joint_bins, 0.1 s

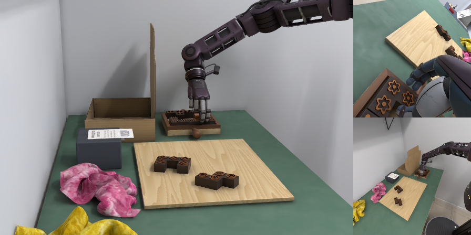R joints 78 55 -113 54 145 -69 -113, 470 -347 832, -1 0 -100, -2 100 0, 33, tips 12 17 104, 19 62 105, 5 63 105, -8 35 47, -18 35 43. Torso joints 681. Base. Camera 749 1040 1224, -14 -95 -27, -99 14 1

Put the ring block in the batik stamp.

131 131 129 138 125 133 135 181 128 121 128 128 135 128 128 135 128 128 128 129 128 128 129 127 128 128 128
